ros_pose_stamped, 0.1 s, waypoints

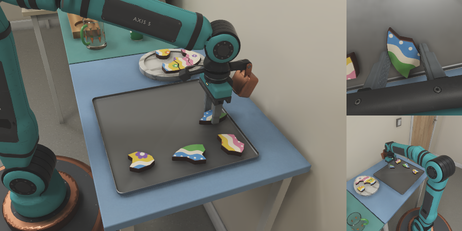R 581 -240 26, 1 0 -100, 16 99 0, 47. Camera 158 -808 589, 36 68 -64, 89 -45 3
pose: {position: {x: 0.5810, y: -0.2403, z: 0.0265}, orientation: {x: 0.080, y: 0.997, z: 0.000, w: 0.003}}
gripper: {position: 0.0470}

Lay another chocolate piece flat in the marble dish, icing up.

pose: {position: {x: 0.5811, y: -0.2397, z: 0.0331}, orientation: {x: 0.080, y: 0.997, z: 0.000, w: 0.003}}
gripper: {position: 0.0438}
